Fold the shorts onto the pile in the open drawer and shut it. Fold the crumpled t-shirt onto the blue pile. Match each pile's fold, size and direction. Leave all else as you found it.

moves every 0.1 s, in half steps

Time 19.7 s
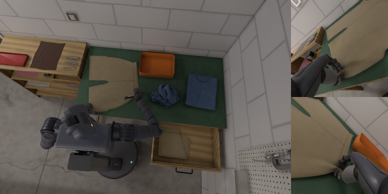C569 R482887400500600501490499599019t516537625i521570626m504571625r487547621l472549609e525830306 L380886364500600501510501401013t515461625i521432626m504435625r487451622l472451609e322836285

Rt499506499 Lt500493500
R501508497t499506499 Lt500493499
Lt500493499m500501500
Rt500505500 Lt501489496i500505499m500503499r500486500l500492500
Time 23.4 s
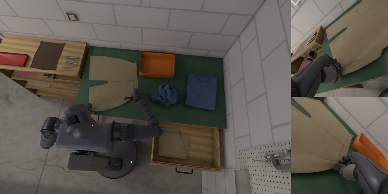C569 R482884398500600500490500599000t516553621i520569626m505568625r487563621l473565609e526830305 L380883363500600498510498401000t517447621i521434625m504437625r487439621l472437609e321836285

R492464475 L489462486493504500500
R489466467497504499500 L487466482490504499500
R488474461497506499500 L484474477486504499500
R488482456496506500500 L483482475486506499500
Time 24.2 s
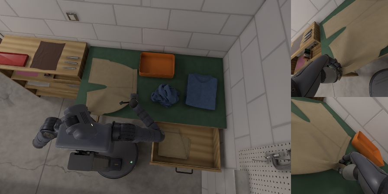C569 R477875381500600496497504600000t516553621i520569626m505568625r487563621l473565609e528829295 L373874353500598482503482402000t517447621i521434625m504437625r487439621l472437609e312829286

R486494450496506500500 L482494474488506500500
R487494452497506499500 L482494474489506502500
R487496452497506499500 L482494474491506501500
R486496450496506500500 L482496474490504499500
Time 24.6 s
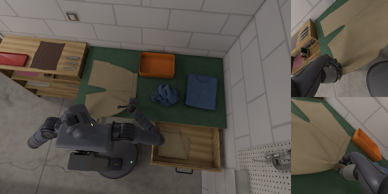C569 R473874369500600493503507600000t515553621i520569626m505568625r487563621l473565609e528829289 L368873346499596473498473404000t517447621i521434625m504437625r487439621l472437609e306824285

R487496452496504500500 L482498474490504499500e472472500
R487498452497504499500e502496476 L483498475491504501500e472472500
R489500455497504499500 L484498477493504500500
R492500463497504499500 L488500479493504500500
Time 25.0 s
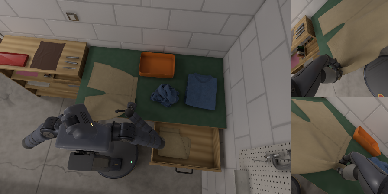C569 R471874359500600491506509599000t515553621i520568626m505568625r487563621l473565609e528829283 L365872341498594467495467406000t517447621i521434625m504437625r487439621l472437609e300818284

R494500471 L490500483
R495500480 L492500491498502501500
L497500495
R501500497
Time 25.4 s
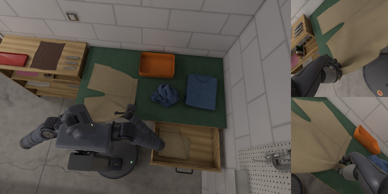C569 R470874355500600491506509599000t515553621i520568626m505568625r487563621l473565609e528829280 L364873339497594466493466406000t517447621i521434625m504437625r487439621l472437609e298815283

hold
hold
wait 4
R500496504500502500500 L501494509
R501494509 L501490518
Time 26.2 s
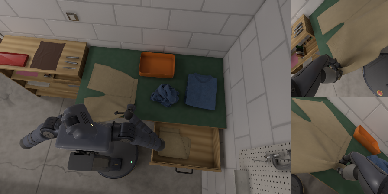C569 R470873356500600491507509599000t515553621i520568626m505568625r487563621l473565609e527829280 L364872340497594466494466406000t517447621i521434625m504437625r487439621l472437609e299816284

R503492512503500501500 L502484531
R503488517504500500500 L505478539
R505486520506500499500 L506472548
R504484523507500500500 L507468554
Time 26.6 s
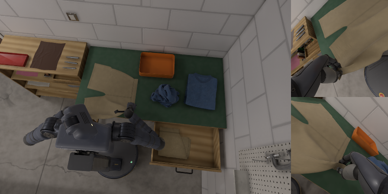C569 R470871359500600494507506600000t515553621i520568626m505568625r487563621l473565609e527829282 L365867348497594466494466406000t517447621i521434625m504437625r487439621l472437609e301820291

R504482523507502500500 L508464556499500498500
R503480524507502500500 L507462554
R502480522506500499500 L503460552502500499500
R502480522 L504458549504500500500
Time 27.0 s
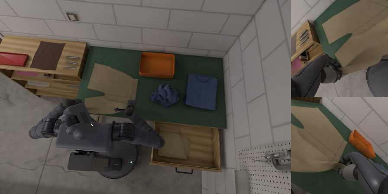C569 R471867365500600499508501600000t515553621i520569626m505568625r487563621l473565609e527830285 L366859360498594466493466406000t517447621i521434625m504438625r487439621l472437609e305824303

R501478521 L503456547507500500500
R502478520 L503454547509500499500
R502478520 L503452545509500499500
R502478520 L504452542509500499500
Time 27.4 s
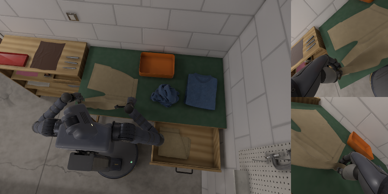C569 R471862369500600499507501600000t515553621i520569626m505568625r487563621l473565609e526831290 L367849371498596472493472404000t517447621i521434625m504438625r487439621l472437609e307825314

R502478520 L502452543509500499500
R502478522 L503454545509500499500
R501478525 L505456546512500500500
R503480528 L505458546513500499500
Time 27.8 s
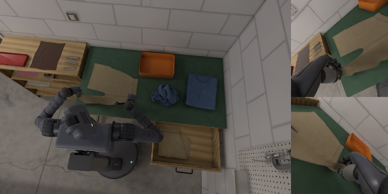C569 R472857374500600499507501600000t515553621i520569626m505568625r487563621l473565609e525831295 L367839381498598479493479402000t517447621i521434625m504438625r487439621l472437609e310825324

R504482530e500498531 L503458547515500498500
R503482533e499496533 L503460547518500499500
R502484531e495500531 L503466545516500500500
R503488528e494502525 L503472540513500499500
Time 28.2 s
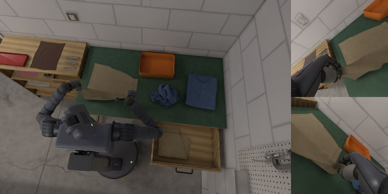C569 R472854381500600499507501600000t515553621i520569626m505568625r487563621l473565609e524831303 L368830392499600491493491401000t517447621i521434625m504438625r487439621l472437609e312823331

R502490522e495500519 L501480529509500499500
R500492516e498500513 L501486521506500499500
Re499500505 L501492509504500500500
hold
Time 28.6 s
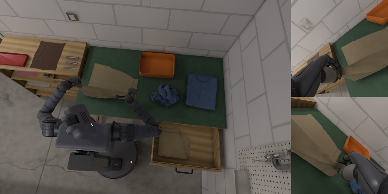C569 R473852385500600499507501600000t515553621i520569626m505568625r487563621l473565609e523831306 L368827397500600496493496400000t517447621i521434625m504438625r487439621l472437609e313822334

hold
hold
hold
B504500500
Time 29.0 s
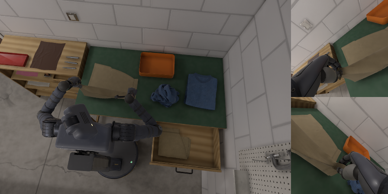C569 R473852385500600499507501600000t515553621i520569626m505568625r487563621l473565609e523831306 L368827397500600496493496400000t517447621i521434625m504438625r487439621l472437609e313822333

B516500500
B531500500
R502504511 B540500501
B540500501
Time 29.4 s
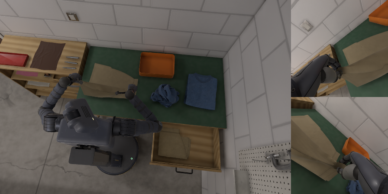C569 R473852396500600499507501600000t515553621i520569626m505568625r487563621l473565609e524831317 L369827408500600496493496400000t517447621i521434625m504438625r487439621l472437609e314822345

B531500501
B515500500
R498492485503500501500
R500492484
